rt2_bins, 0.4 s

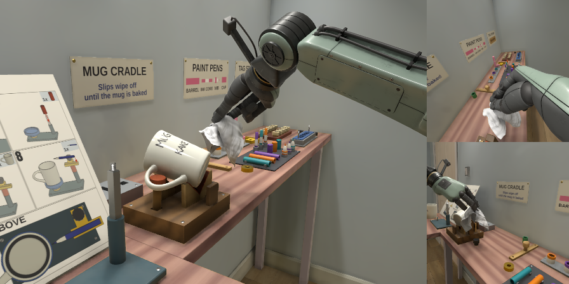R 399 -481 190, 56 -44 -70, -62 -79 0, 0, tips 21 46 150, 31 58 150, 8 58 150, -14 52 67. Base. Camera 513 215 299, -13 -96 -23, -99 13 3

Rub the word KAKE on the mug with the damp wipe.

0 128 128 128 126 129 128 255 128 128 128 128 128 128 128 128 128 128 128 128 128 128 128
